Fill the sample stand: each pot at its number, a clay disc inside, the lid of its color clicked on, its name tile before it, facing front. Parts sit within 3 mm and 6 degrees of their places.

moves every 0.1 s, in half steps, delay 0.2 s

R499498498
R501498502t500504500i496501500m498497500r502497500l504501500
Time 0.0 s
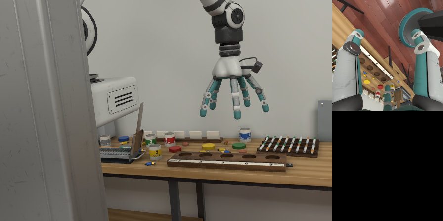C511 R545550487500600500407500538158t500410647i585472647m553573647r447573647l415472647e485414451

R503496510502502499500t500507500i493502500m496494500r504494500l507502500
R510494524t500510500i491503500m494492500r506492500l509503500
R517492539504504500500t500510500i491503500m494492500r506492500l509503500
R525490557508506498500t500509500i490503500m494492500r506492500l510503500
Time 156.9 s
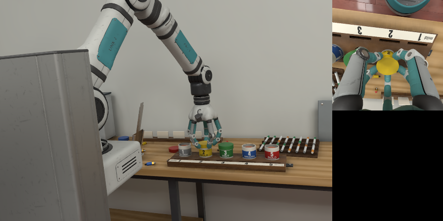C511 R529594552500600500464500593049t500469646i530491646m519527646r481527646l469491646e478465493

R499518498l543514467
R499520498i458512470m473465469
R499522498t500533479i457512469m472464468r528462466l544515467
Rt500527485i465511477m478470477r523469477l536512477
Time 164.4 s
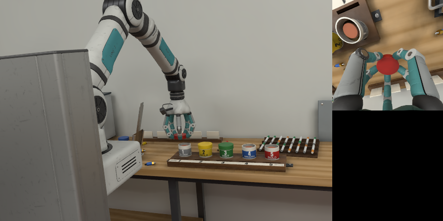C511 R509592585499600498505502600048t500468646i531490646m519526646r481526646l470490646e472474509

R588486437495496503500
R588492437493498504500
R588496437493498504500
R588496437495496503500
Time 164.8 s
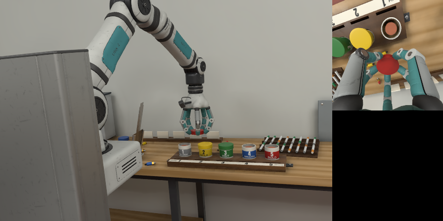C511 R527586572496600495502505600048t500468646i531490646m519526646r481526646l470490646e479472503

R590496436495496503500
R590496436495496503500
R588498437495496503500
R586496438495498503500
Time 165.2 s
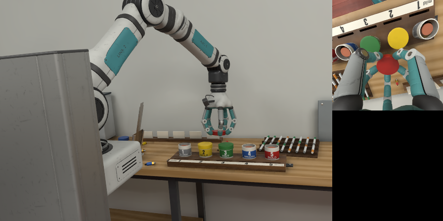C511 R547586559493599490500510600048t500468646i531490646m519526646r481526646l470490646e489476499

R586498438495498503500
R586498438494496501500i481505492l519504492
R582500443494496501500
R574502448497498502500
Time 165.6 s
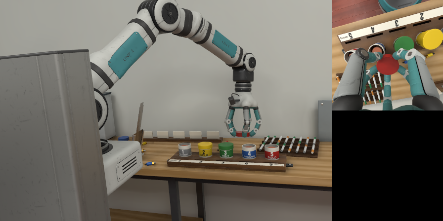C511 R566585545490599487497513599048t500468646i531490646m519526646r481526646l470490646e499482496

R558506457
R545508466497500499500
R525510480
R511514491
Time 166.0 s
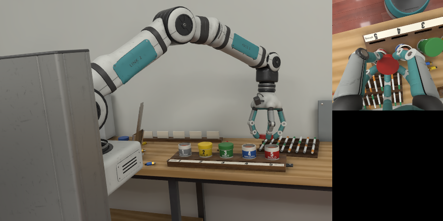C511 R582586534488598484495516599048t500468646i531490646m519526646r481525646l470490646e508490493

R502508496500498500500
R499504498
hold
hold
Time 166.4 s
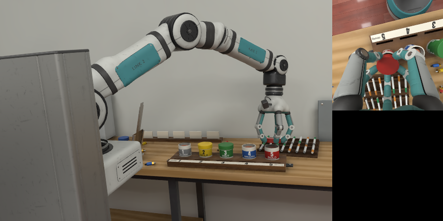C511 R586589531488598482494517598048t500468646i531490646m519526646r481525646l470490646e511494493

hold
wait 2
R495496499
hold
R496498500
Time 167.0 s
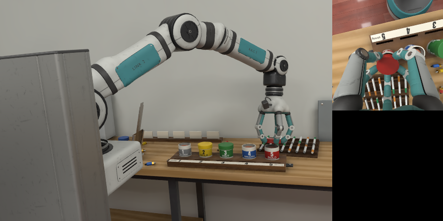C511 R586589531488598483494517598048t500468646i531490646m519526646r481525646l470490646e511494493

hold
hold
R497504499
R497510499
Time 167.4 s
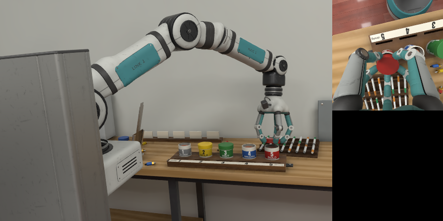C511 R586589532488598483494517598048t500468646i531490646m519526646r481525646l470490646e511494493

R496510498
R496506493502500499500
R495502491505500497500
R492500491510500494500
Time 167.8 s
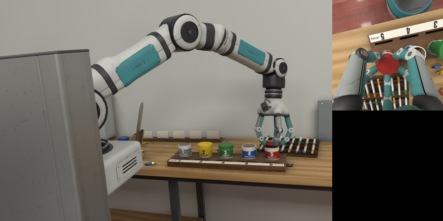C511 R586592531488598483494517598048t500468646i531490646m519526646r481525646l470490646e511495493

R492502491517500490500
R495504491521500485500
R495504496519502486500
R496502498514502492500m490484492r513486492
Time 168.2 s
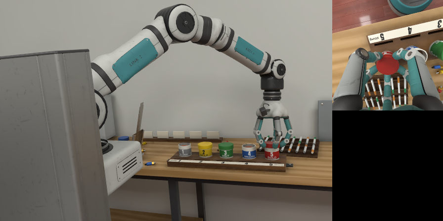C511 R585593530494600492495508600048t500468646i531490646m519526646r481525646l470490646e509488490

R499500498507500496500
hold
hold
hold
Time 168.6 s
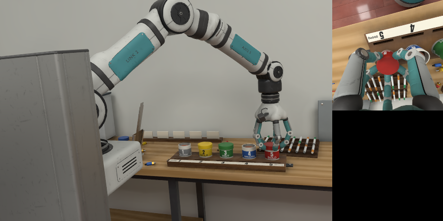C511 R585594530500600501496499600048t500468646i531490646m519526646r481526646l470490646e506483487

R497506499t500523489i469510482m482474483r519475483l531509482
R498514501t500534479i457514467m474463468r527464467l544513467
R497518499t500535478i456514465m473463466r527464466l544513465
R497518499498498501500i455515465m473463466l544512466
R497520499t500534479l543512467
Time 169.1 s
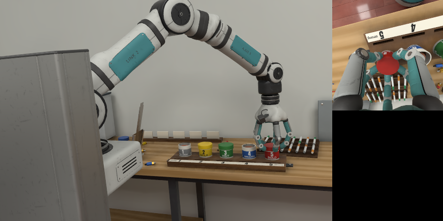C511 R585595530500600501496499600047t500468646i531490645m519525645r482525645l471491645e506483487

Rt500527486i464512477m478470478r522471478l535509478
R495510499t500510496i486504495m492488495r508489495l513504495
R495502499t500499500i500500501m500500501r500500501l500501500
R496500498l500501500
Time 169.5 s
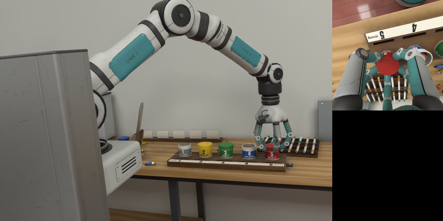C511 R585595530500600500495500600047t500469645i531490645m519525645r482525645l471491645e507484487

Ri500500499m501500500r500500499l500501500
Rt500500499i500500499m500500499r500500499l500500499
Rt500498499i502500499m501502499r499502499l499500499
Rt500497500i503499500m502503500r499503500l498499500
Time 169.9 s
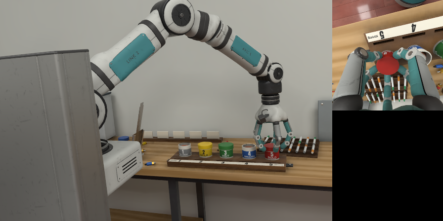C511 R585595530500600500495500600052t500466646i533489646m520527646r480526645l468490646e506484487

Rt500497500i503499500m502503500r499503500l498499500
R497498499t500499500i501500500m501501500r499501500l498499500
Rl499500500
R497490499t500499501i501500501m501501501r499501501l498499501
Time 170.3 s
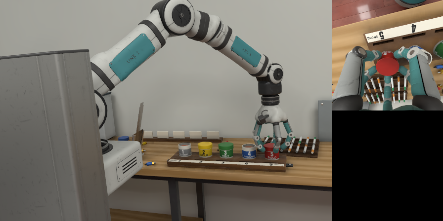C511 R585596530500600500495500600058t500463645i535488646m522530646r479529645l466489645e507484487

R497480499t500498501i502499501m501502501r499502501l497499501
R496464500t500498501r498503501
R491450505t500497501i503499501m501502501r498503501l497499501
R477444516t500494500i505498500m503505500r496505500l494498500
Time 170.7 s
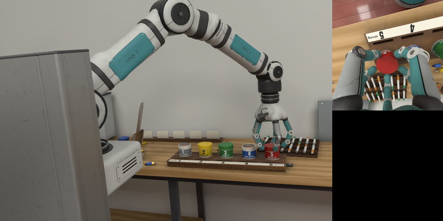C511 R585593530500600500495500600060t500462646i537488646m523531646r478530646l464489646e506483487

R458446528t500493500i506498500m504505500r496506500l493498500
R441452541l495498500
R428458551
R419466559m501501500
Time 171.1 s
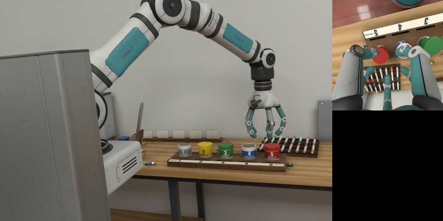C511 R578582535500600500495500600073t500455646i542486647m526535647r474536646l458487646e501477486

R415472561
R414478562
R413484560
R413486560
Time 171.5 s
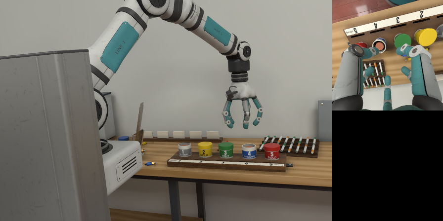C511 R561575548500600500495500600076t500454646i543486647m527537647r473537646l457486646e491470489

R414486562
R412486563
R411488561
R411488557
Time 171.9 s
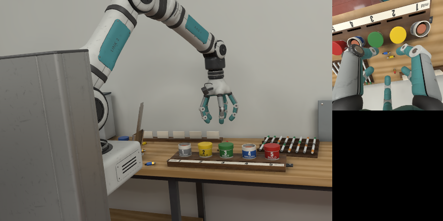C511 R542572562500600500495501600076t500454646i543486647m527537647r473537646l457486646e482467493

R409490555
R408490553
R407492552
R407492547
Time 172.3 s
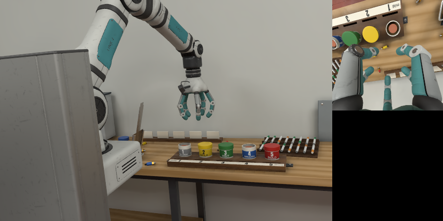C511 R523570575500600499495501600076t500454646i543486647m527537647r473537646l457486646e473465497

R406492546
R403494545
R402496543
R403496540
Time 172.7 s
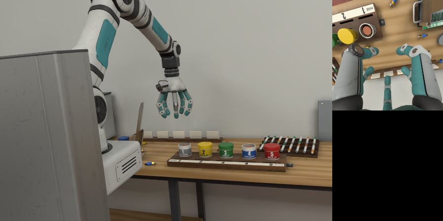C511 R502569586500600500495500600076t500454646i543486647m527537647r473537646l457486646e466464500

R402496539
R402498539
R404500538
R405506537
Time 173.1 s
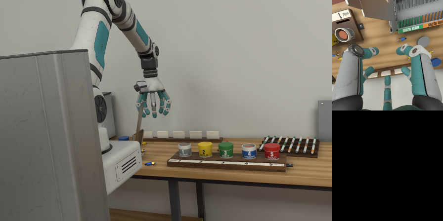C511 R480569595500600499495501600076t500454646i543486647m527537647r473537646l457486646e458465504

R409514535
R417524532
R426534529
R437544524
